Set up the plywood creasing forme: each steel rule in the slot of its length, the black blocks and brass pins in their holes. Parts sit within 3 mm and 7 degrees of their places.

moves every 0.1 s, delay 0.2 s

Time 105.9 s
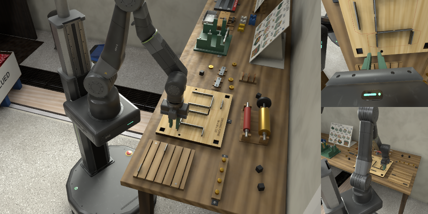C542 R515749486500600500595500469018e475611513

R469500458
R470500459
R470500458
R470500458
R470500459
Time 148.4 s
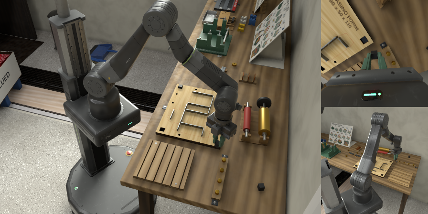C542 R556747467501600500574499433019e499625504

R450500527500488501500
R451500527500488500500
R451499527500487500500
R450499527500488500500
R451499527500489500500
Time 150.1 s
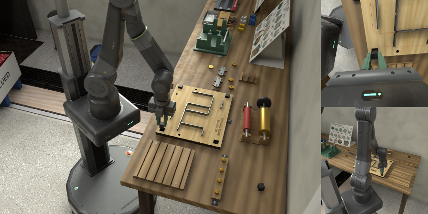C542 R504751495500600500595500469019e471609518

hold
hold
R499504499
R499508499
R500509500
R500509500
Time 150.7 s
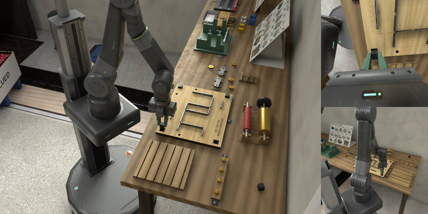C542 R505752495500600500595500469019e474610518

R499508500
R499507500
R500507500
R500506500
R499503500
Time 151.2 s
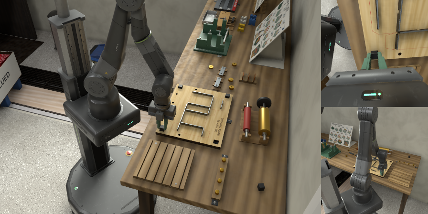C542 R505757495500600500595500469019e480612517

hold
hold
R499502500500500500513
hold
hold
hold
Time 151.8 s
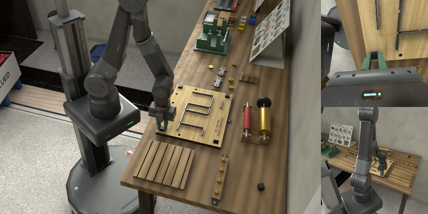C542 R505758495500600500595500469020e480613516

hold
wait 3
R500494499
R501487498500499500510
R506481495
R513478490
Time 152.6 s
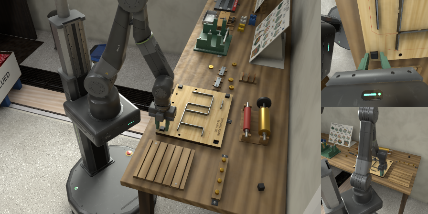C542 R505756495500600500595500470032e478611517

R522484481500499500500
R531493474500498500500
R538499470500497500500
R540500468500496500500
R540500468500495500500
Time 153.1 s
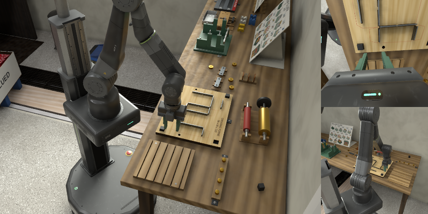C542 R519749483500600500596500473042e479612513

R540499468500495500500
R540499467500495499500
R540500467499494499500
R540500468499494500500
R540499468500494500500
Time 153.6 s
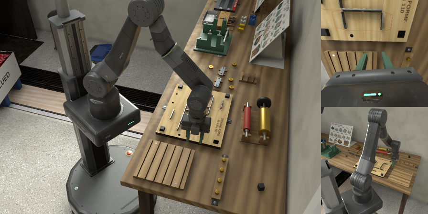C542 R542749465500600500598500483042e493621503

R539499468500494499500
R539499468500494499500
R539499468499494499500
R540500468499494499500
R540500468500494500500
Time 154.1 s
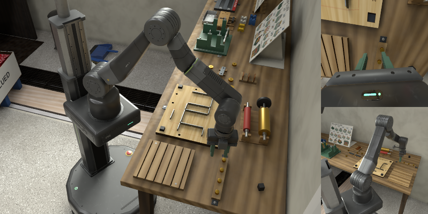C542 R565749447500600500600500494042e506635493

R540499467500495500500
R540499467500496499500
R539499469500496499500
R536500471499497499500
R531501475499498499500
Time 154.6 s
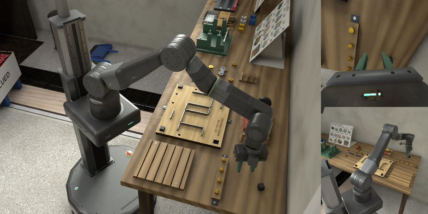C542 R587750429499600501600501504042e520656482

R521505483
R512507490
R505504495
hold
hold
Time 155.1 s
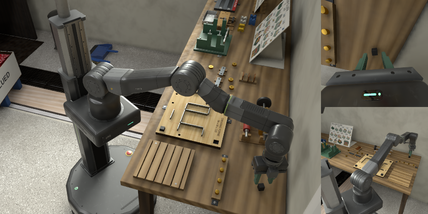C542 R598752421500600500600500506042e527674477

hold
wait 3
R498498501
hold
hold
hold
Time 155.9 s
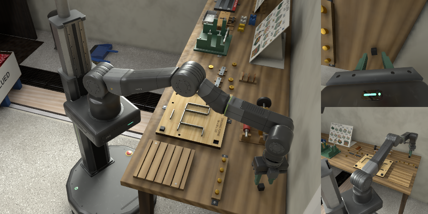C542 R598752421500600500600500506042e527673477

R498504500500498500500
R498509499500497500500
R499512499
R499511500500499500500
R498509501
R498506500
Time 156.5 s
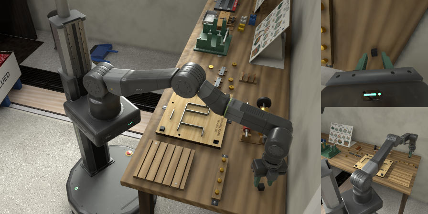C542 R598757420500600500600500508042e528676477

R499502500
hold
R499499501500500499460
R499499500500500499460
R498498500500500500460
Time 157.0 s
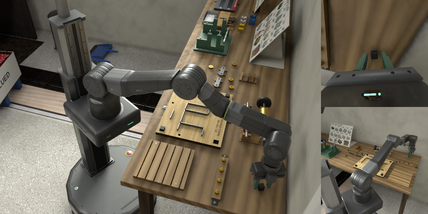C542 R598759421500600500600500509042e528676477

R498499500500500500466
hold
hold
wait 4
R499493500
R499486501
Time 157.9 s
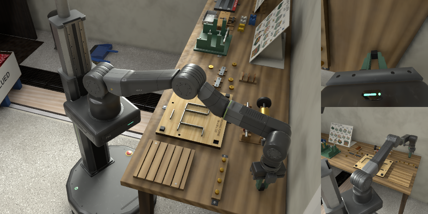C542 R598759421500600500600500509019e528676477

R497477503
R495473506500501500500
R490478514500502500500
R484487524500504500500
R477493534500506500500
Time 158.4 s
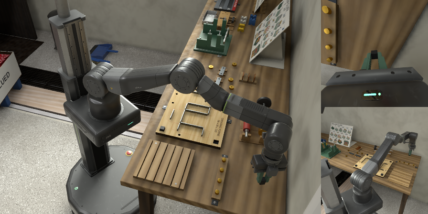C542 R596749424500600500600500507019e525667479

R473496540500508500500
R471498543500509501500
R470499544501510501500
R471500544501511500500
R471499544500511500500
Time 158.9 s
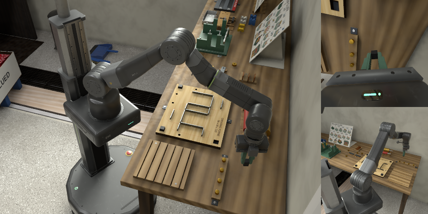C542 R582747445500600500600500492019e515644492

R470499544500510500500
R471499543500509500500
R474502539501507501500
R478505534501506501500
R484508524500504500500
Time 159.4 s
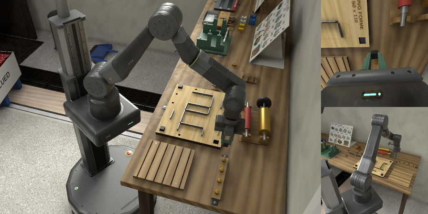C542 R567748469500600500597500474019e505629505

R490509514500502500500
R494506506
hold
hold
R499499500
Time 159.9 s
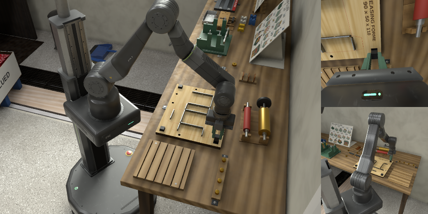C542 R562751476500600500595500470019e504628508

R499500500
R499504500
R499507500500501499500
R498508500
R498507500500500500500
R499507500
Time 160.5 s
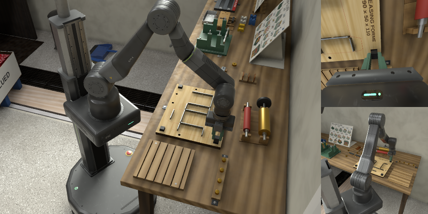C542 R562754476500600500595500469019e505629508

R499507500
R499506500
R499505500
hold
R499501500
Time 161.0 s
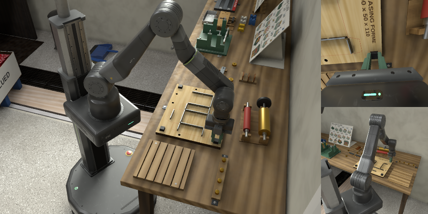C542 R562758476500600500595500469019e507631507

hold
hold
R499501500500500500513
hold
hold
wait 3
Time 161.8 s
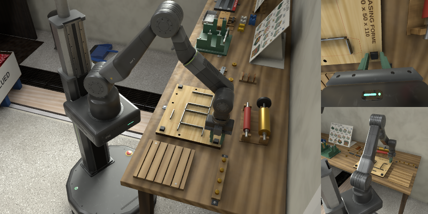C542 R562759476500600500595500469032e508631507

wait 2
R498493500
R499487499
R500481492
R501478483
R504484471
R506492462
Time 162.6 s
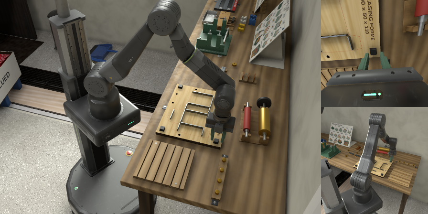C542 R563751472500600500595500469032e504629506

R506497459
R505500462
R503503473
R502506484
R500504493
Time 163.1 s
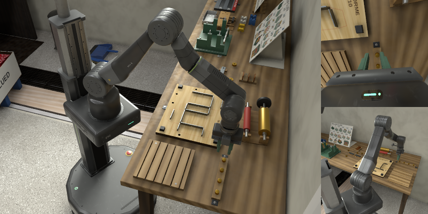C542 R566750453500600501595500469032e507634496

R499501498
hold
hold
R499504500
R499509500
R499511500
